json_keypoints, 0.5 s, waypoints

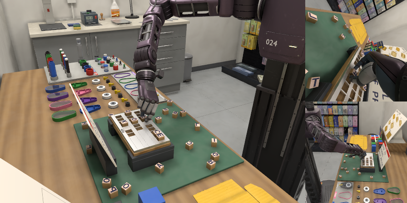R 456 -237 85, 35 -7 -94, 23 97 1, 10, tips 12 24 104, 13 56 105, 6 38 53, -8 36 47, -18 35 43. Base. Camera 867 297 491, -57 -68 -46, -77 64 0
{"arm": {"points": [414.0, -228.6, 197.1, 452.3, -251.5, 84.7, 459.2, -222.4, 85.1], "thumb": [12.1, 24.2, 104.2], "index": [12.9, 55.5, 104.8], "middle": [5.8, 37.9, 53.0], "ring": [-8.3, 35.7, 46.8], "little": [-18.3, 35.0, 42.7]}, "base": [0.0, 0.0, 0.000]}

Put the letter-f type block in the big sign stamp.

{"arm": {"points": [409.2, -231.6, 219.5, 447.4, -254.9, 107.1, 454.5, -225.0, 107.5], "thumb": [12.1, 23.1, 104.2], "index": [12.9, 56.3, 105.0], "middle": [5.8, 36.9, 56.0], "ring": [-8.3, 34.7, 48.8], "little": [-18.0, 35.0, 42.7]}, "base": [-0.2, -0.4, 0.000]}
